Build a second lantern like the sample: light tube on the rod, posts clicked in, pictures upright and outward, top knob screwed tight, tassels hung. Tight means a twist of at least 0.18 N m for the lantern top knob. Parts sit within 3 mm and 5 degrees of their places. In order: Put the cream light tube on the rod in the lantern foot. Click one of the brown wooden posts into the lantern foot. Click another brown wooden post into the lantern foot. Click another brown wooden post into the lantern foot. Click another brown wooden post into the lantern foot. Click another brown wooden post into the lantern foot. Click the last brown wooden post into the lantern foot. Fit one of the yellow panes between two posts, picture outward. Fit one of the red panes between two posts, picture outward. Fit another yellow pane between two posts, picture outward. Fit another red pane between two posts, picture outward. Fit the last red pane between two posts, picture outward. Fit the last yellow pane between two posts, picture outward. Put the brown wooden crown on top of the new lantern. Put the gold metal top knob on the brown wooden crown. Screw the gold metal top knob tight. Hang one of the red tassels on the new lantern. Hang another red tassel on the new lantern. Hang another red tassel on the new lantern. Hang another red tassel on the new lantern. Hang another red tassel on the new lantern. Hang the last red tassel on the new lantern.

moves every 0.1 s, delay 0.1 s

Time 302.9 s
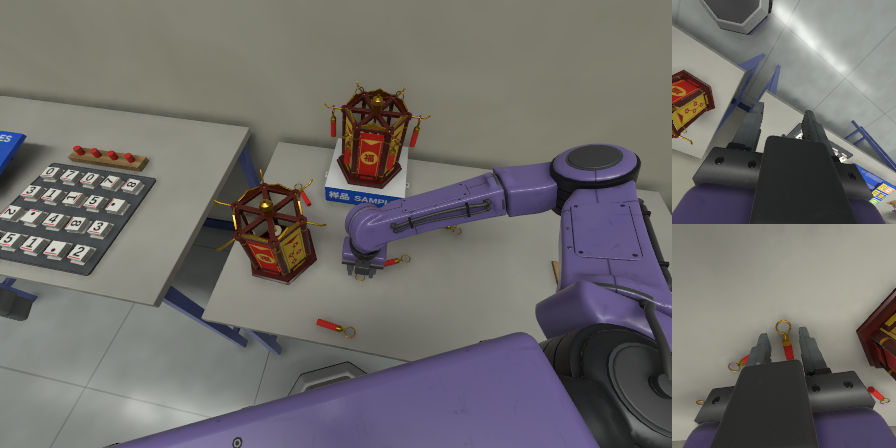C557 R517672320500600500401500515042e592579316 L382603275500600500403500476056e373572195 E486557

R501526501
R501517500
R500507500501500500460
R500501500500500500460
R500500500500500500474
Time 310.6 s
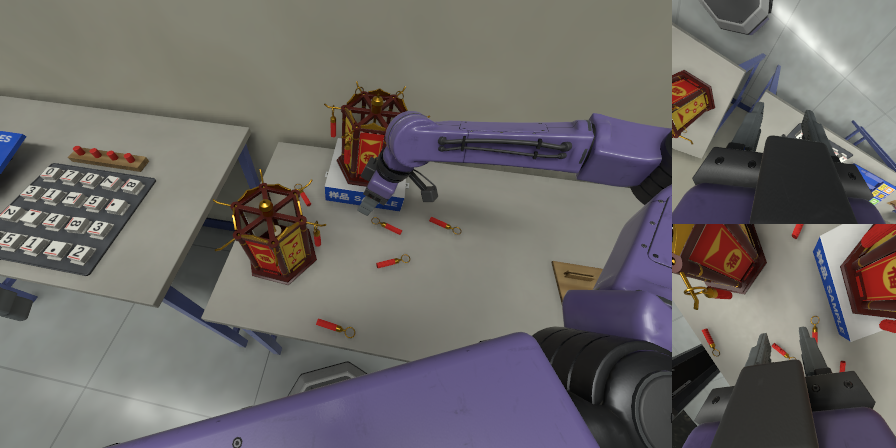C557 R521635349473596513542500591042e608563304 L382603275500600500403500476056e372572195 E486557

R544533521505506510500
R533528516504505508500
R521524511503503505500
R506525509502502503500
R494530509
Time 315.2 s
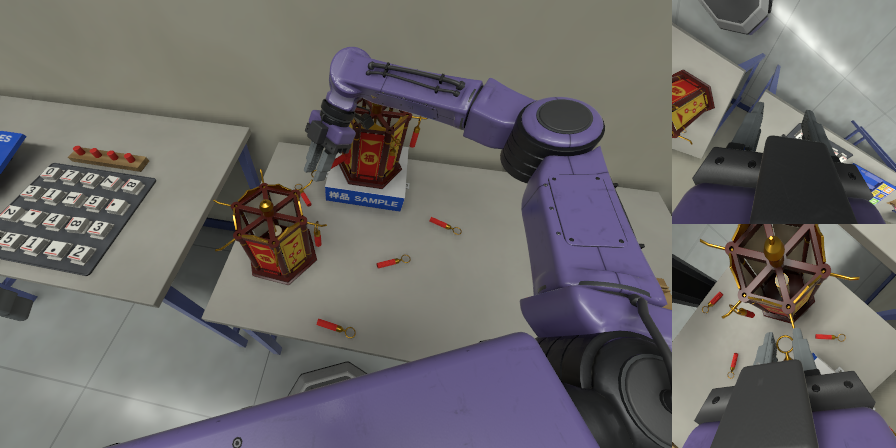C557 R486623360465588468433501574026e572566322 L382603274500600500403500476056e373572194 E486557

R496509505
hold
hold
hold
hold
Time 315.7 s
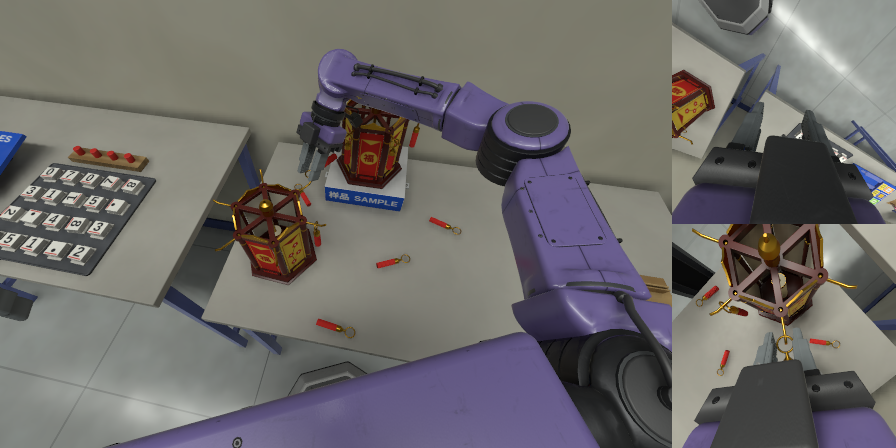C557 R484626362467588467429500570026e563569324 L382603275500600500403500476056e372572195 E486557

R500506500500500500507
R499511499
R499514498
R499513498
R498511498500501500500
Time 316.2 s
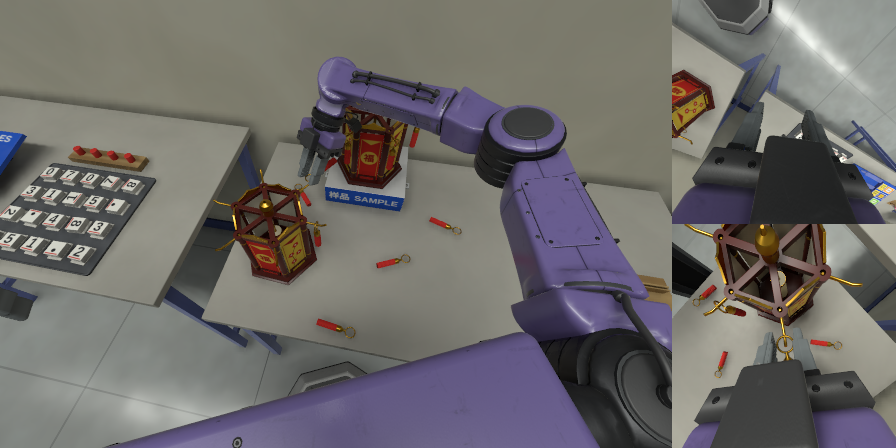C557 R484629362467588467429500570026e563570324 L382603275500600500403500476056e372572195 E486557

R498509499
R499508499
R499508499
R499508498
R497508497
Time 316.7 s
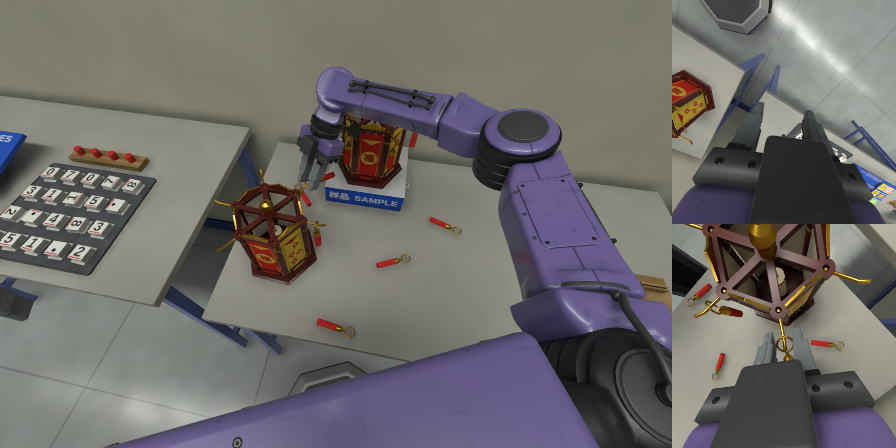C557 R483633362468589468429500571026e563571324 L382603275500600500403500476056e373572195 E486557

R496508496e499509501
R495507495
hold
R498503498497499502507
R500500500
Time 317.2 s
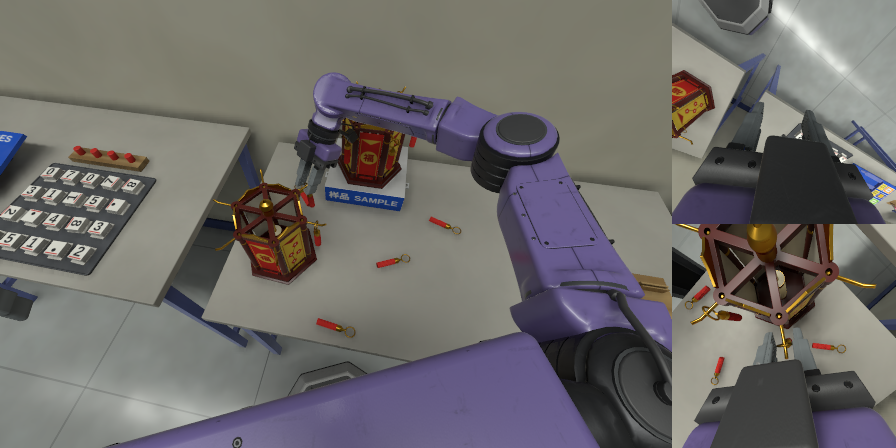C557 R482635360467589468430499571026e563573324 L382603275500600500403500476056e372572195 E486557

R500498500
R497497497
R495498495
R495499495
R497501497
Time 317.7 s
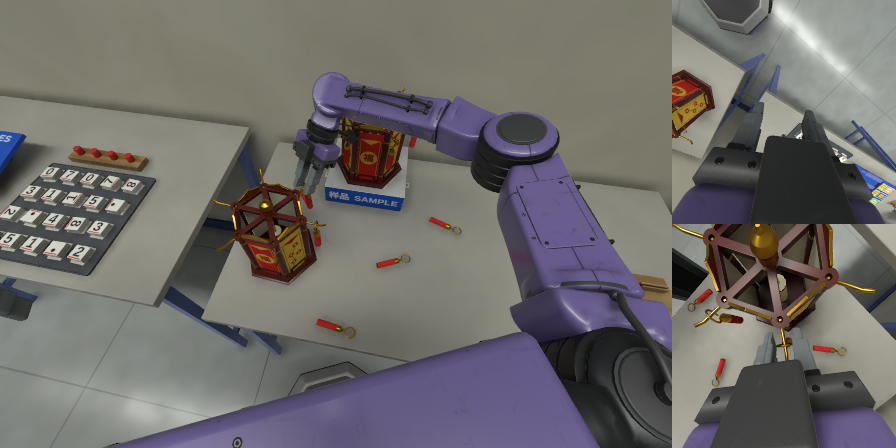C557 R480634358467588467429500571026e563572324 L382603275500600500403500476056e372572195 E486557

hold
hold
hold
R500500501498500502500
R500500501496500503500
R500501500496500503500
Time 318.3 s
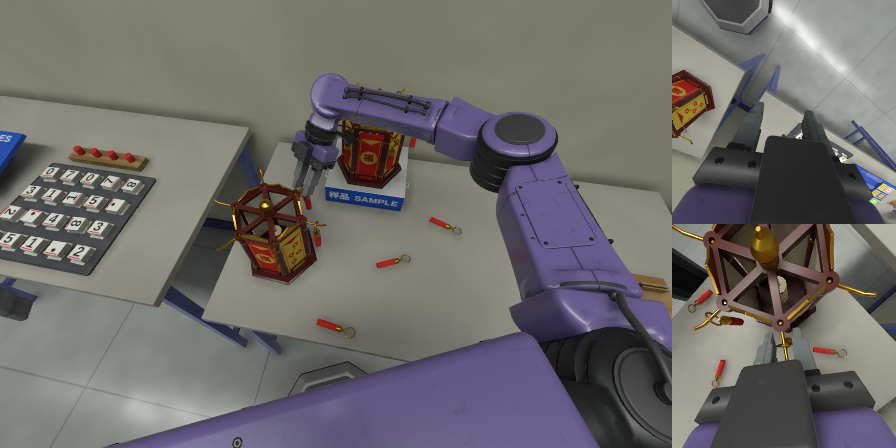C557 R480634358467588467429500571026e562573324 L382603275500600500403500476056e372572195 E486557

hold
R500502500498499501500
R500502500498499500510
R500501500499499501507
R500501500499499501500
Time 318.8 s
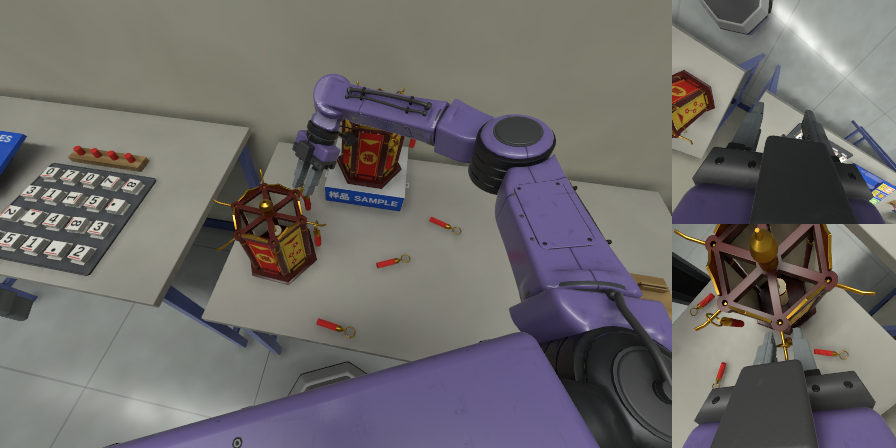C557 R480635358465587465430501571030e562574324 L382603275500600500403500476056e372572195 E486557

hold
R500499500
R500489500
R502477500499500500509
R507473497500503499500
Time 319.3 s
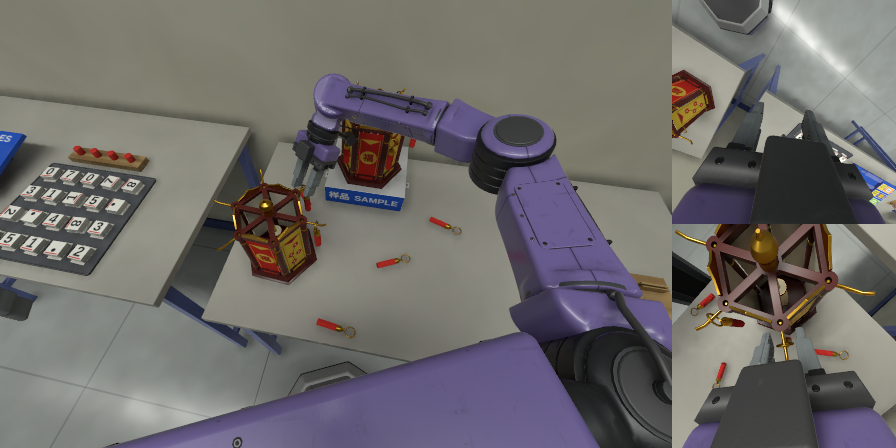C557 R480634358465586464430501571033e563573324 L382603275500600500403500476056e373572195 E486557

R516477493502507498500
R532488489503512497500e546486492
R547499488504517495500e559489486
R560510490504520494500e564493480
R568518493504521493500e562495475
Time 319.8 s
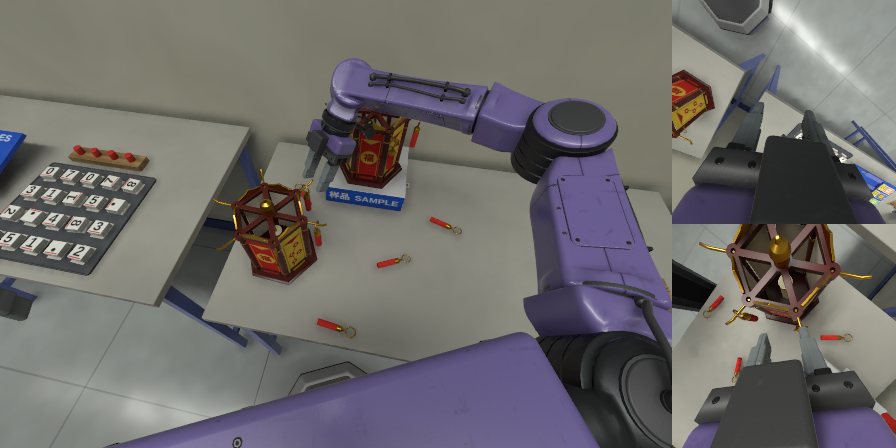C557 R491625355464589473441501581042e578566321 L382603275500600500403500476056e373572195 E486557

R571523496504521492500e558499471
R571526497503522491500e552503469
R571527498502522491500e547505467
R572528499502522491500e541508467
R572530500502523490500e536510467
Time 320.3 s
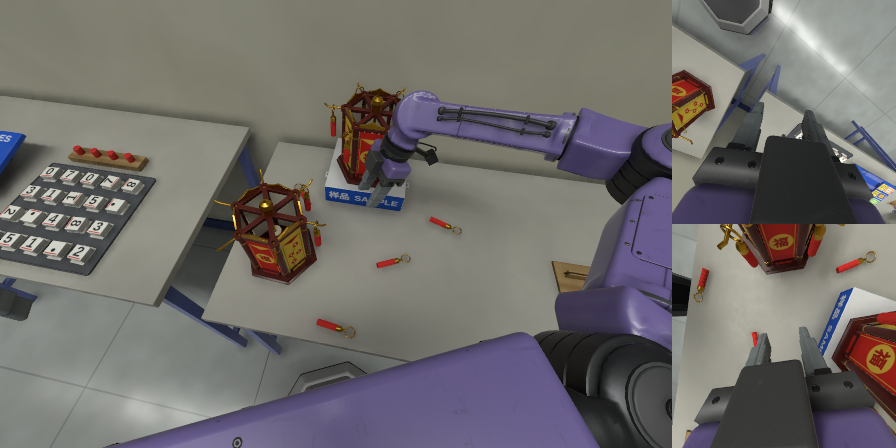C557 R523635353468594491473500596042e605566308 L382603275500600500403500476056e373572195 E486557

R571532501501523489500e530510469
R570533502500523489500e525511471
R570534503499524490500
R570535504499524490500
R569536505498524490500
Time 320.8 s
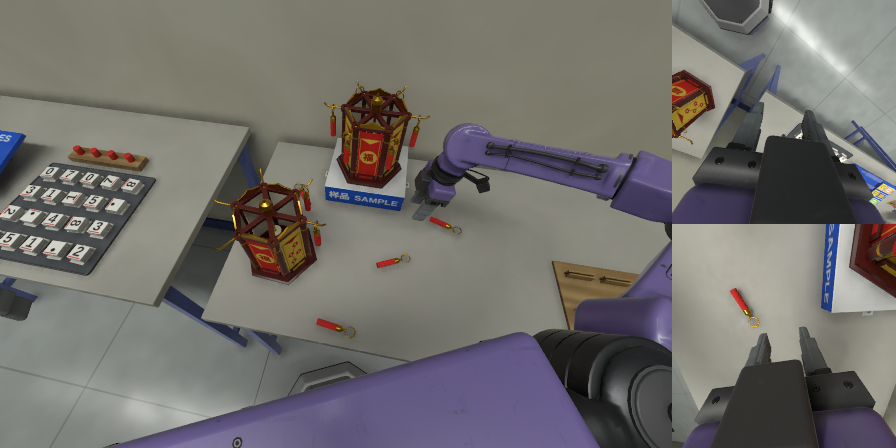C557 R556650353482598501510501600042e619570293 L382603275500600500403500476056e372572195 E486557

R566536505497523490500
R561535505497522490500
R549529505498518492500
R536521504498513494500
R521512502499507496500
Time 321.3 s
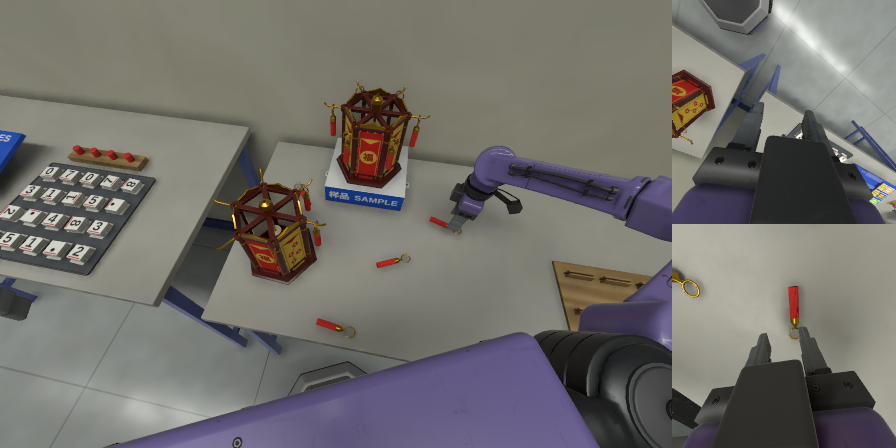C557 R585666356497600501545500589042e622574289 L382603275500600500403500476056e372572195 E486557

hold
hold
R499500500500500500500
hold
hold
